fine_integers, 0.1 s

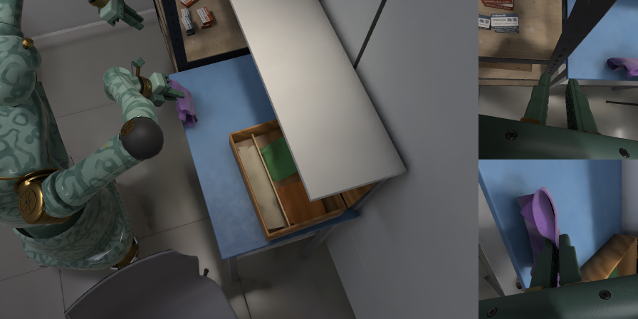R 565 -24 99, 72 -7 -69, 69 -8 72, 5. L 546 208 202, 55 -24 -80, -34 -94 5, 19. Base. Camera 437 -703 1144, 18 35 -92, 89 -45 0
56537,-2433,9887,18247,16416,7106,464,54575,20807,20195,28005,-4629,9183,1901,0,0,0

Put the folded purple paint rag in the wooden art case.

57256,-3984,12004,18074,16303,7219,0,54577,20781,20196,28012,-4631,9181,1901,-21,-1,2
